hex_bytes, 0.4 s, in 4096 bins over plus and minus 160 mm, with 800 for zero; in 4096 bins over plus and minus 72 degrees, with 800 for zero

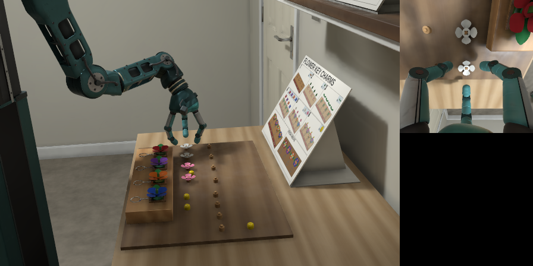R -73 540 1372, 0 100 0, -89 0 46, 61, tips 0 -39 152, 33 19 153, -33 19 153. Base. Camera 592, -2 36 93, 100 5 0

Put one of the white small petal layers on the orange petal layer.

7FF800843800800800AF980086E8007AE7D28018537D1801800800800
